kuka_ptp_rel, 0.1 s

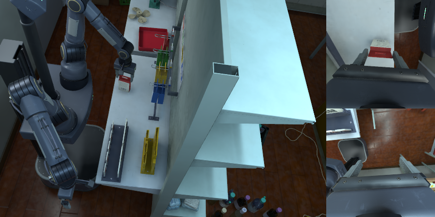R joints 51 -3 -5 93 -12 73 -54, 226 -548 223, 0 0 -100, 0 -100 0, 110. L joints -60 22 -50 122 -4 48 -87, 346 147 114, 0 0 -100, -98 20 0, 73. Torso joints 561. Base. Camera 459 -895 1436, 7 55 -83, 99 7 13

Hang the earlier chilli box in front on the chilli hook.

L: PTP_REL {A1 0.42, A2 0.52, A3 0.24, A4 0.08, A5 0.31, A6 -0.48, A7 -0.04}
L: GRIP(69.8)
